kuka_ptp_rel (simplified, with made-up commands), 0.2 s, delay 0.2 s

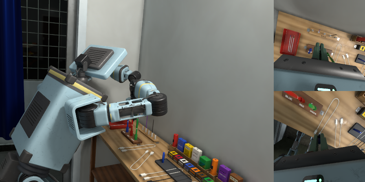R joints 132 29 -87 109 -76 94 -134, 445 -91 201, 0 1 -100, 56 -83 0, 9. L joints 146 17 -107 84 99 -75 61, 603 58 238, 35 -1 -94, -8 -100 -1, 3. Torso joints 377. Base. Camera -399 -1254 678, 58 79 -21, 82 -57 9

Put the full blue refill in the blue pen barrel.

R: PTP_REL {A1 -0.01, A2 -0.02, A3 0.00, A4 -0.07, A5 0.00, A6 0.01, A7 -0.05}
R: GRIP(0.0)
L: PTP_REL {A1 2.69, A2 3.15, A3 -1.41, A4 7.72, A5 0.30, A6 0.99, A7 4.00}
L: GRIP(0.0)
